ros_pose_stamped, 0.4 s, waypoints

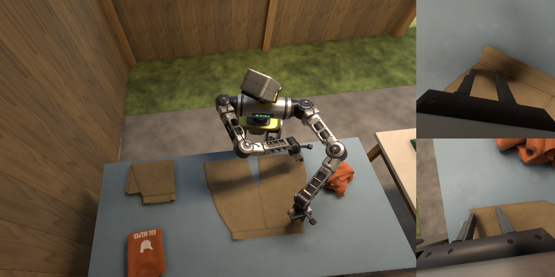R 188 270 27, -10 46 -88, 98 22 0, 45. L 586 237 17, 23 11 -97, 41 -91 0, 45. Base. Camera 943 -115 1426, -50 -13 -85, -14 99 -6
right_pose: {position: {x: 0.1884, y: 0.2701, z: 0.0265}, orientation: {x: -0.606, y: -0.758, z: -0.152, w: 0.190}}
right_gripper: {position: 0.0445}
left_pose: {position: {x: 0.5856, y: 0.2375, z: 0.0168}, orientation: {x: -0.969, y: -0.209, z: -0.127, w: 0.028}}
left_gripper: {position: 0.0446}
base: {forward: 0.0000, left: 0.0000, turn_left: 0.000}

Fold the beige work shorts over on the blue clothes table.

right_pose: {position: {x: 0.1884, y: 0.2701, z: 0.0205}, orientation: {x: -0.606, y: -0.758, z: -0.152, w: 0.190}}
left_pose: {position: {x: 0.5858, y: 0.2375, z: 0.0163}, orientation: {x: -0.969, y: -0.208, z: -0.127, w: 0.028}}
base: {forward: 0.0002, left: 0.0000, turn_left: 0.000}
